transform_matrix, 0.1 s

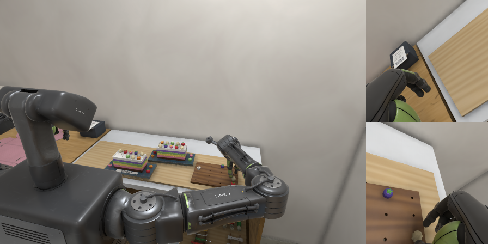R 550 -420 908, 0 0 -100, 85 -52 0, 12, tips 15 27 124, 15 66 126, 6 43 74, -9 41 66, -21 39 59. L 444 392 1012, 0 0 -100, -100 1 0, 69, tips 15 -5 124, 23 -89 125, 6 -88 125, -10 -40 66, -22 -39 60. Base. Camera -303 -392 1536, 88 22 -42, 24 -97 1
right matrix: 0.521 0.854 0.000 0.550 0.854 -0.521 0.005 -0.420 0.004 -0.003 -1.000 0.908; gripper: 0.012; thumb: 0.015 0.027 0.124; index: 0.015 0.066 0.126; middle: 0.006 0.043 0.074; ring: -0.009 0.041 0.066; little: -0.021 0.039 0.059
left matrix: -0.014 -1.000 -0.002 0.444 -1.000 0.014 0.003 0.392 -0.003 0.002 -1.000 1.012; gripper: 0.069; thumb: 0.015 -0.005 0.124; index: 0.023 -0.089 0.125; middle: 0.006 -0.088 0.125; ring: -0.010 -0.040 0.066; little: -0.022 -0.039 0.060
base: 0.000 0.000 0.000

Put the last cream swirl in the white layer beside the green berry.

right matrix: 0.509 0.861 0.006 0.551 0.861 -0.509 0.012 -0.421 0.013 -0.001 -1.000 0.896; gripper: 0.013; index: 0.015 0.067 0.126; little: -0.021 0.039 0.060
left middle: 0.006 -0.089 0.125
